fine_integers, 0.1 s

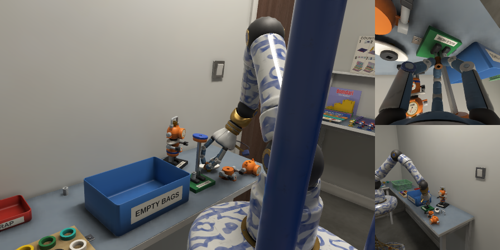R 512 -101 884, 18 47 -86, -33 85 40, 13, tips 0 -13 147, 14 9 147, -12 6 146. Base. Camera -282 422 1305, 85 -45 -28, -46 -89 6
51154,-10084,88372,-4163,27731,6653,1306,0,-1332,14680,1394,851,14653,-1237,641,14615,0,0,0

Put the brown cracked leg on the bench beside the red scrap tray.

48786,-10606,88886,-3785,27875,6508,19,0,-935,14518,763,461,14376,-830,507,14420,-6,-3,-2
